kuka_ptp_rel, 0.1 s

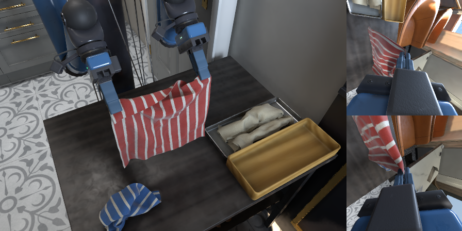R joints -8 16 133 -6 -104 -86, 567 -166 323, 72 0 -70, 70 1 72, 6. L joints -23 20 128 -17 -105 102, 568 78 329, 71 0 -70, 70 0 71, 3. Torso joints 650. Base. Camera 1011 -235 790, -58 29 -76, 46 89 -1

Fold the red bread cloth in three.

R: PTP_REL {A1 0.08, A2 -1.42, A3 -0.67, A4 0.21, A5 0.84, A6 0.19}
R: GRIP(6.5)
L: PTP_REL {A1 0.28, A2 -1.42, A3 -0.37, A4 0.79, A5 0.58, A6 0.65}
L: GRIP(5.5)
